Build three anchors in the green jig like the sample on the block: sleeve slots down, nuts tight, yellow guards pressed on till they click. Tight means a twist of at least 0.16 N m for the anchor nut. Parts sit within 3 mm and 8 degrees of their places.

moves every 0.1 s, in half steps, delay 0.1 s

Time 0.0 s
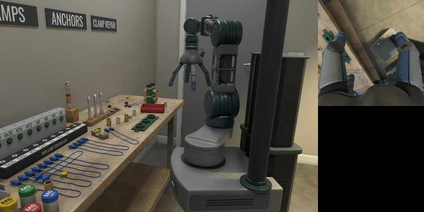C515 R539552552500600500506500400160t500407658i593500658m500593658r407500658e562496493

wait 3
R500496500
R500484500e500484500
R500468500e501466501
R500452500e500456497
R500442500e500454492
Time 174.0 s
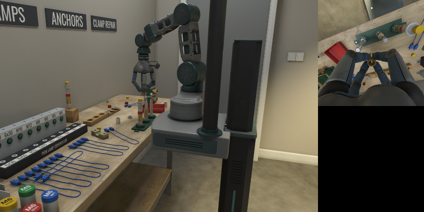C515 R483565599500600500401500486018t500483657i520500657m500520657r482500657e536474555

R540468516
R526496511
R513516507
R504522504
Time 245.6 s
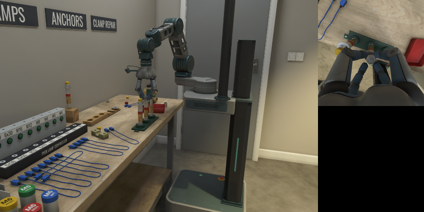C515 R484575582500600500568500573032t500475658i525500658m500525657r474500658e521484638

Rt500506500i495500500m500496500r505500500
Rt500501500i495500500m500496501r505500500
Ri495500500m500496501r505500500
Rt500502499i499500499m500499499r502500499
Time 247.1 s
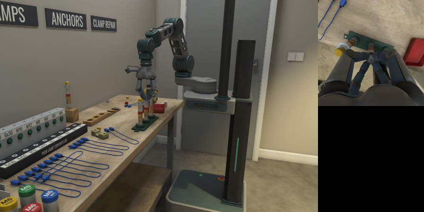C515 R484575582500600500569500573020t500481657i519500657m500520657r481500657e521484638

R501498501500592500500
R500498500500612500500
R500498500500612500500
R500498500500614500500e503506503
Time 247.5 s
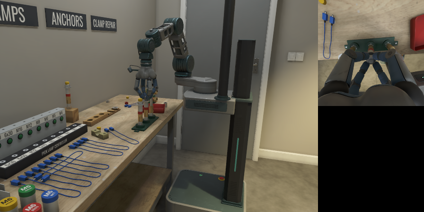C515 R485575582500600500598500519020t500481657i519500657m500520657r481500657e521483639

R501498501500614500500
R500498503500614500500
R500498500500614500500
R500498500501614499500
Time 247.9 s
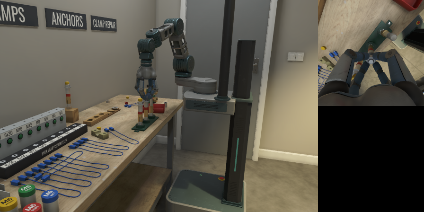C515 R484575583500600500581500441020t500481657i519500657m500520657r481500657e522484639

R500498500501614499500
R500498500500614500500
R500498500500614500500e503506503
R501498501500614500500
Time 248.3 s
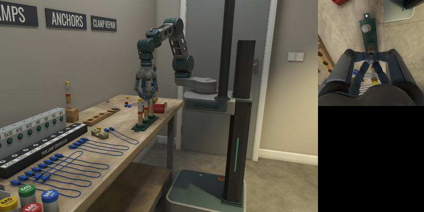C515 R484575582500600500512500401020t500481657i519500657m500520657r481500657e522484639

R501498501500614500500
R500498500500614500500
R500498500499614499500
R501498501499614499500
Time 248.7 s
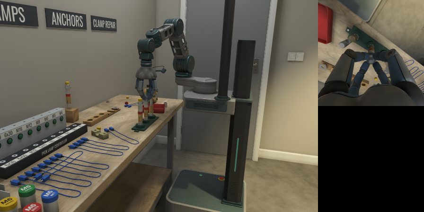C515 R485575582500600500435500424020t500481657i519500657m500520657r481500657e522485639

R499498501500614500500
R500498500500614500500
R500498500500614500500e503506503
R500498500500612500500
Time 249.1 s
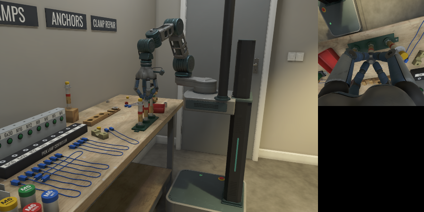C515 R485576582500600500400500496020t500481657i519500657m500520657r481500657e522485639

R500498503500614500500
R500498500500614500500
R500498500500614500500
R501498501499614501500
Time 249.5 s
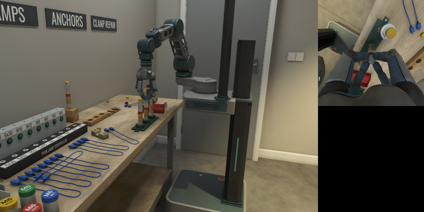C515 R484576582500600500429500570020t500481657i519500657m500520657r481500657e522485638

R501498501499614501500t500509496i486499493m500485492
R501498501500614500500
R500498500500606500500t500507497i489499495m500489494r511499494e503504503
R500498500500568500500t500502499i496500498m500496498r504500498
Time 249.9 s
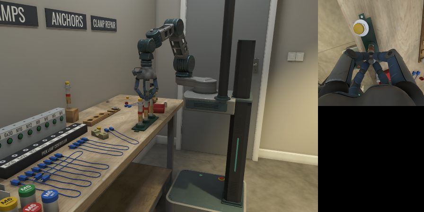C515 R485576582500600500503500600020t500481657i519500657m500520657r481500657e522485639

Rt500499500i501500500m500501500r499500500
R500498500500504500500t500497500i503500500m500503500r497500500
Rt500496500i504500500m500504500r496500500
hold
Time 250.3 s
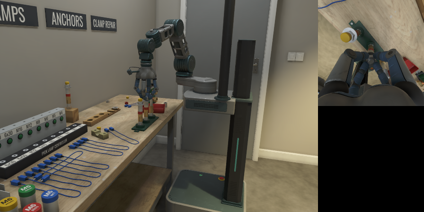C515 R484575582500600500523500597025t500478657i522500657m500523657r478500657e522486639

hold
Rt500499500r498500500
R500500500500492500500t500499500i501500500
R500500500500454500500t500499500i501500500
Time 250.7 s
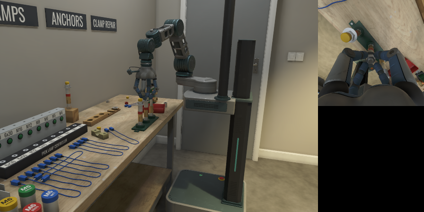C515 R485575582500600500522500597030t500475657i524500657m500525657r475500657e522486639

R500500500500414500500t500499500m500501500r499500500
R500500500500392500500i501500500
R500500500500386500500
R500500500500386500500
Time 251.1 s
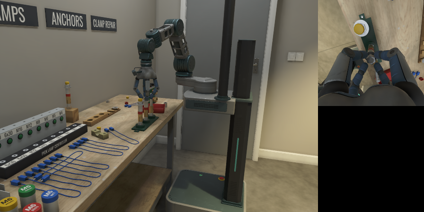C515 R485575582500600500462500593032t500474657i525500657m500526657r474500657e522485639

R500500500500386500500
R500500500500386500500e501504501
R500500500500386500500
R501500501500386500500
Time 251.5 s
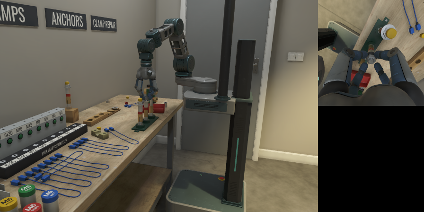C515 R484576582500600500406500535032t500474657i526500657m500526657r474500657e522485639

R500500500500386500500
R500498500500386500500
R500498500500388500500
R500500500501388501500
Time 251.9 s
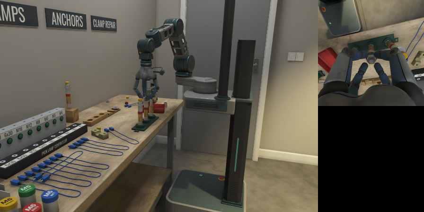C515 R485575582500600500411500455032t500474657i526500657m500526657r474500657e522484639

R500502500501386501500
R500500500500386500500e501506501
R500498500500386500500
R500500503500386500500
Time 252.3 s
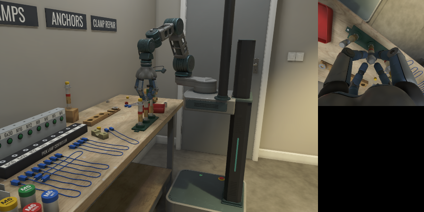C515 R484575582500600500472500404032t500474657i526500657m500526657r474500657e522485639

R500500500500386500500
R500500500501386501500
R500500500501386501500
R500500500500388500500
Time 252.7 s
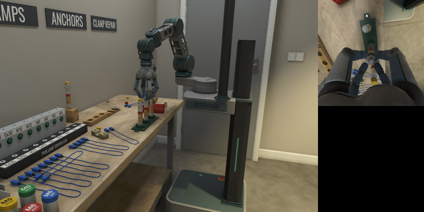C515 R485575583500600500552500414032t500474657i526500657m500526657r474500657e522484638

R500500500500388500500
R500500500500386500500
R501498499500386500500e503504503
R500500500500386500500
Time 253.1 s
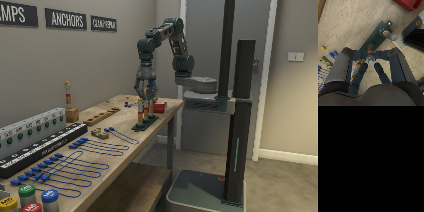C515 R485575582500600500598500479032t500474657i526500657m500526657r474500657e521484638

R500500503500386500500
R500500500500386500500
R500500500499394501500
R500500500499432501500
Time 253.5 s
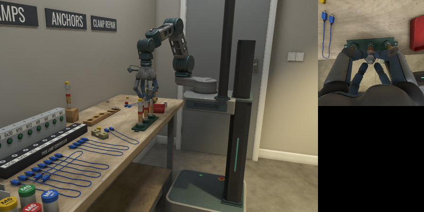C515 R485576582500600500582500557032t500474657i526500657m500526657r474500657e521484639

hold
hold
Rt500505500i496500500m500496500r505500500
R501498501500500500500
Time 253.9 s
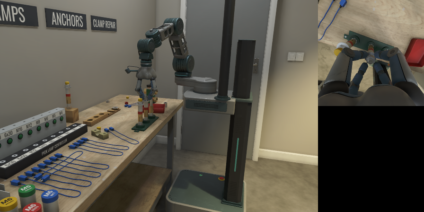C515 R484576582500600500569500573032t500474657i526500657m500526657r474500657e522484639

Rt500505500i496500500
R500500500t500505500i495500500m500496500r505500500
Rt500499500m500496500r501500500
Rt500499500i500500501
